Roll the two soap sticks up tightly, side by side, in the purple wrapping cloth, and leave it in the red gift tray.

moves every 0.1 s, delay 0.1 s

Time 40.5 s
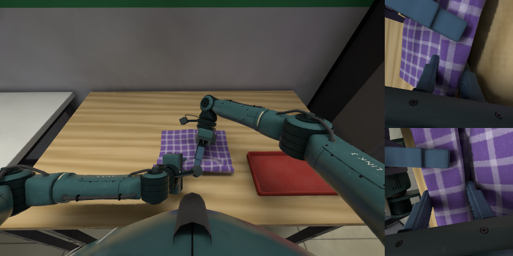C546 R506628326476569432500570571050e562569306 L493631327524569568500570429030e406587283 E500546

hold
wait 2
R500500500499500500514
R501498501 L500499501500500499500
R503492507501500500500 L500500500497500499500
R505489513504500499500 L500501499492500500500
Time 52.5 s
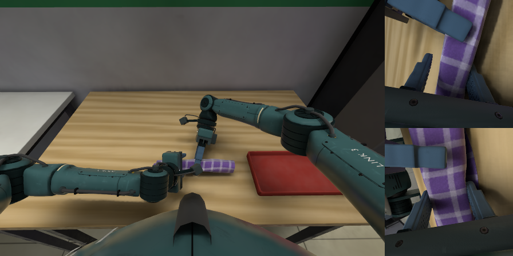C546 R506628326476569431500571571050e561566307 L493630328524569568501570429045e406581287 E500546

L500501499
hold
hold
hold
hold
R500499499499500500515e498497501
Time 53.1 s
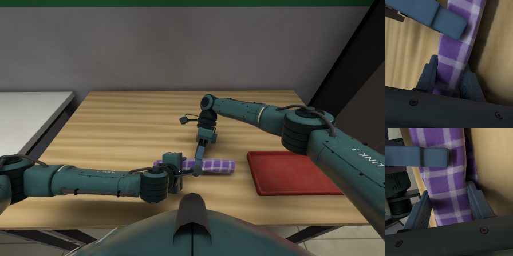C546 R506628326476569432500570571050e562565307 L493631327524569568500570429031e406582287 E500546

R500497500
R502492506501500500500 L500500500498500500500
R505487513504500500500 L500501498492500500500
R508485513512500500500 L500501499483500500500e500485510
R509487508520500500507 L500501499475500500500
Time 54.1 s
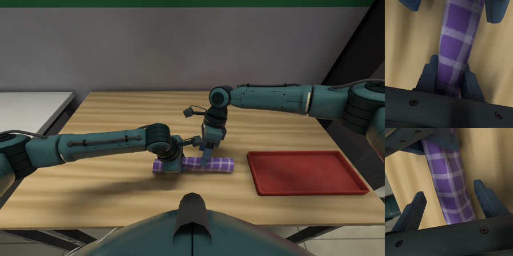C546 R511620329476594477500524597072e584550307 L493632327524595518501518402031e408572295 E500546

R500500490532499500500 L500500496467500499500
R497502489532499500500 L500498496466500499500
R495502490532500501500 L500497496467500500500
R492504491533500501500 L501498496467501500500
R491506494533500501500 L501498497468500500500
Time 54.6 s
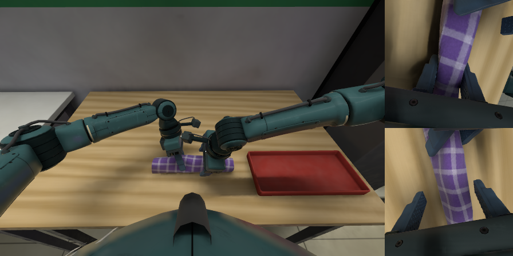C546 R510620324476592532499467594072e593542304 L493631325525589461501459409031e420572300 E500546

R489508499530500501500 L500497498473500500500
R490510506526500501500 L500497499481500500500
R493511512518500501500 L500498499490500500500
R497511517 L500500500496500500500
R499508514
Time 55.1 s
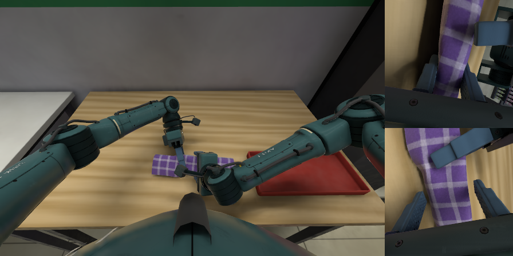C546 R506626325475569568500430572072e585556305 L493630324525569432500430429031e436574303 E500546

R500504507501500500469
R500503501
R500504499500500500500
R500502498 L499499500
hold
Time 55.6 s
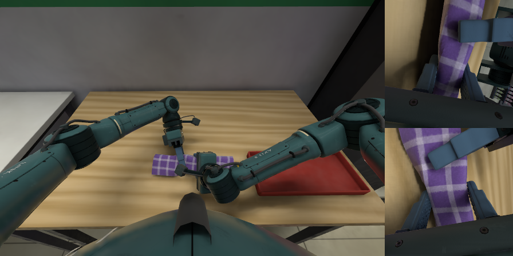C546 R506628327475569568500430571052e585558305 L493630325525569432501429429031e437574303 E500546

hold
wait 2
L500499500500500500515
L500497501
L498491509
R500500500498500500500 L495485518501500500500
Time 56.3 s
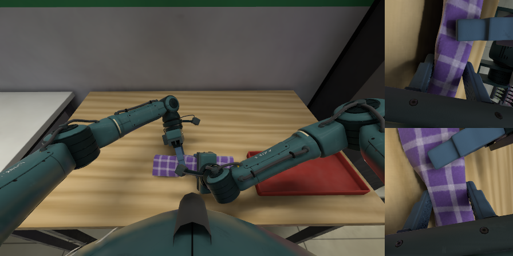C546 R506628327475569568500430571051e585558305 L493629325525569432501429429046e437574303 E500546

R500501500490500500500 L490477527508501501500
R501502499481500500500 L482472530515501503500e483473508
R500500498477500500500 L470469527521502503500
R500497498477500500500 L460469520525502504500
R500482500484500500500e503470502 L451468512525502504500
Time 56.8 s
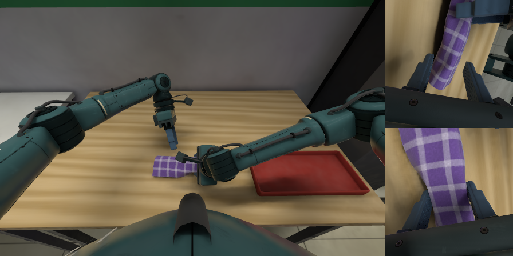C546 R506629327475584548500451587051e587552305 L483616338521584449501448415046e431564306 E500546

R502464500491500500500 L446468505523502503500
R513454502496500500500 L452474500518502502500
R528454506497500500500 L463481498513501502500
R545463511497500500500 L480489499507501502500
R557474514497500500500 L493496499
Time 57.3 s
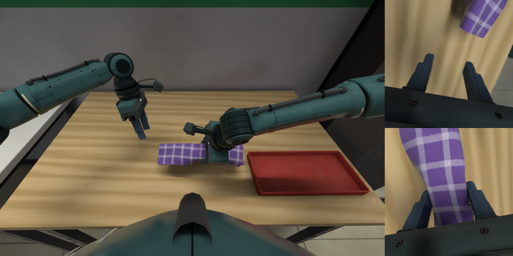C546 R514610329475590535500464593051e595536303 L460603340516597480501480402046e402554297 E500546

R563485516497500500500e548487461
R565491516
R565495516498500499500 L500500500
R566498516498500499500
R566501517498500499500
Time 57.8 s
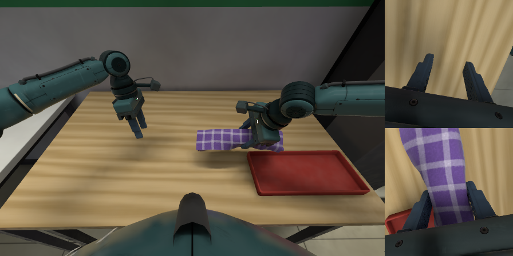C546 R547603337475592531500468595051e618531283 L459602340515597481501480402046e400554296 E500546

R566502517498500499500e520507470
R565505516498500500500e515506475
R565507516498500500500e511506480
R565511516e507508487
R563514515498499499500e503507495
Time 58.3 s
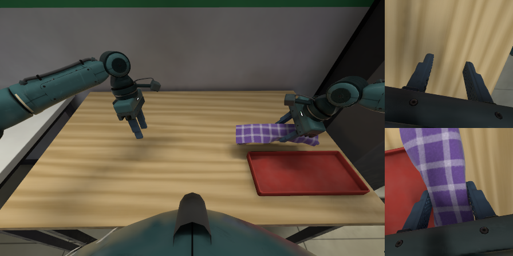C546 R581606345475593528501472596051e629535268 L459603340515597480501480402046e400554296 E500546

R554519512497499499500
R541521510497500500500
R523516506
R509507503
hold
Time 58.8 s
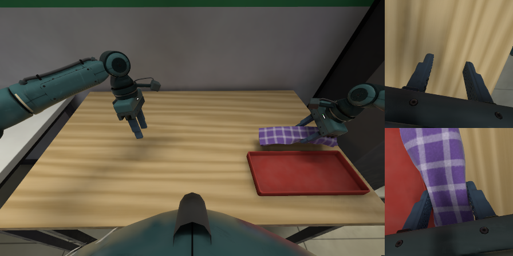C546 R603615350475594524500476597051e629539268 L459603340515597480501480402046e400554296 E500546

hold
hold
hold
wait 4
R500505495498500500500
R500512489496500500500
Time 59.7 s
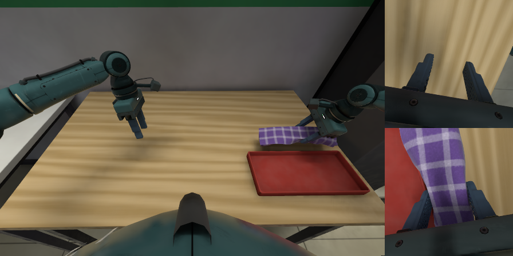C546 R603615350475594524500475597051e629539268 L459603340515597480501480402046e400554296 E500546

R500513477496500500500
R501508465497500500500
R501504458
R500505459499500500500
R500510465498500500500
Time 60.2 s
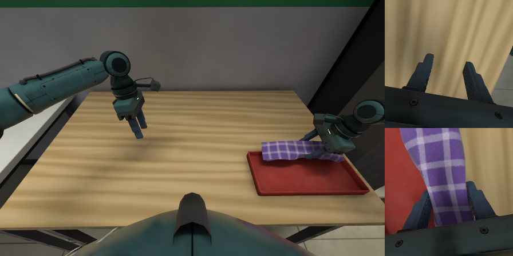C546 R603621335475595519500480598051e632541259 L459603340515597480501480402046e400554296 E500546

R500515471496500500500
R500517476493500500500
R500517479490500500500
R500513484489500500500
R500509489489500500520
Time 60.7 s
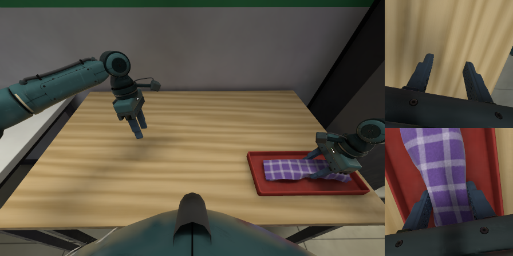C546 R603629321476597508500492600051e635542252 L459603340515597480501480402046e400554296 E500546

R500505494493500500500
hold
R500501499
hold
hold
hold
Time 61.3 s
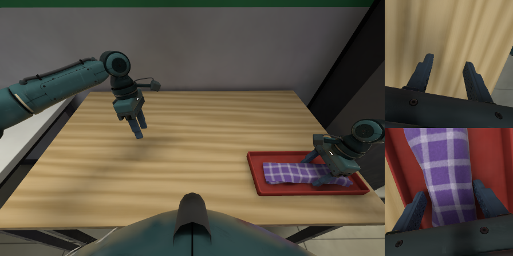C546 R603631319476597500500500600071e634543255 L459603340515597480501480402046e401554296 E500546

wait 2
R500492500
R500482500
R500468499
R500456496
R501446490
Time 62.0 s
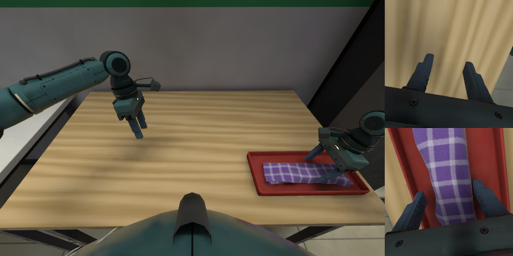C546 R603621319476597500500500600071e635542252 L459603340515597480501480402046e401554296 E500546

R501444484
R501456483
R500473487
R500488493
hold
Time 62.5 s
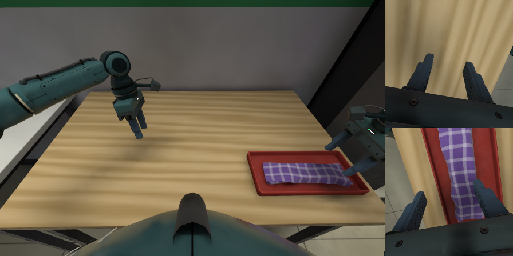C546 R603600312476597501500500600071e637541240 L459603340515597480501480402046e401554296 E500546

hold
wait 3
R500501500
hold
hold
hold
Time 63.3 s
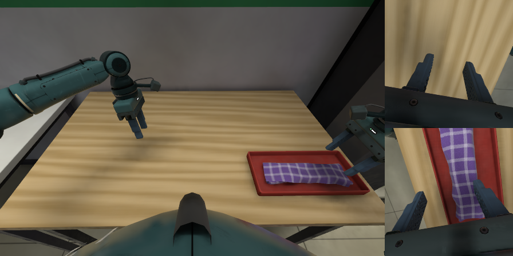C546 R603599312475597500500500600071e637541240 L459603340515597480501480402046e401554296 E500546

hold
hold
hold
hold
hold
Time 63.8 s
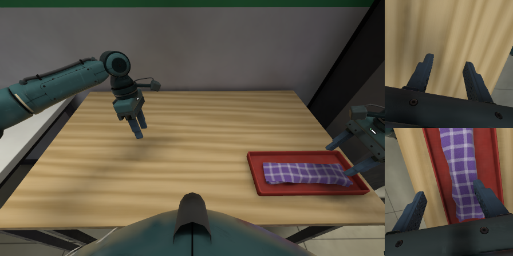C546 R603599312475597500500500600071e637541240 L459603340515597480501480402046e401554296 E500546

hold
hold
hold
hold
hold
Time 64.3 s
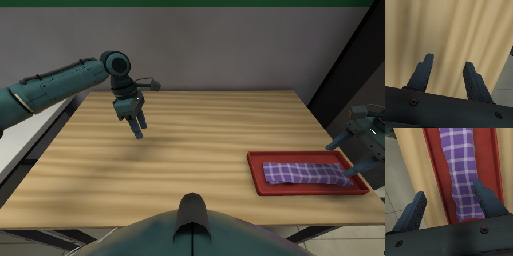C546 R603599312475597500500500600071e637541240 L459603340515597480501480402046e401554296 E500546

done
